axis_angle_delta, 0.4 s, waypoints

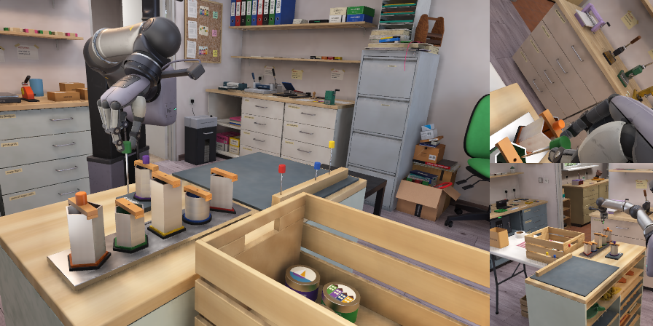R 410 -659 200, 0 -2 -100, -23 -97 2, 4, tips 13 27 105, 13 50 106, 5 38 53, -8 36 47. Base. Camera 759 -1126 340, -28 92 -28, 95 30 5

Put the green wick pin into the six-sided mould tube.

position: 0.0 0.1 -0.7; rotation: 0.73 -0.47 0.50 0.1; gripper: 0.0; thumb: 0.2 1.1 -0.3; index: 0.2 -1.1 -0.4; middle: 0.0 0.0 0.0; ring: 0.0 0.0 0.0
base: 0.0 0.0 0.0
